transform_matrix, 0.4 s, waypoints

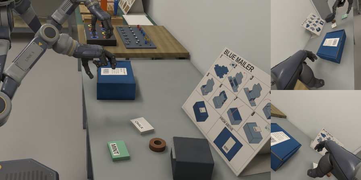R 426 -198 175, 42 1 -91, 91 3 42, 73, tips 15 3 125, 24 90 126, 6 91 125, -10 40 66, -21 39 60. L 487 218 181, 5 -7 -100, -66 74 -9, 73, tips 15 -2 124, 24 -91 126, 7 -90 126, -10 -40 66, -21 -39 60. Base. Camera 255 -1266 649, 25 86 -45, 97 -24 7
right matrix: -0.030 0.905 0.423 0.426 1.000 0.028 0.012 -0.198 -0.001 0.424 -0.906 0.175; gripper: 0.073; thumb: 0.015 0.003 0.125; index: 0.024 0.090 0.126; middle: 0.006 0.091 0.125; ring: -0.010 0.040 0.066; little: -0.021 0.039 0.060
left matrix: -0.747 -0.663 0.055 0.487 -0.665 0.743 -0.069 0.218 0.005 -0.088 -0.996 0.181; gripper: 0.073; thumb: 0.015 -0.002 0.124; index: 0.024 -0.091 0.126; middle: 0.007 -0.090 0.126; ring: -0.010 -0.040 0.066; little: -0.021 -0.039 0.060
base: 0.000 0.000 0.000

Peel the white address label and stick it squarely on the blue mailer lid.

done
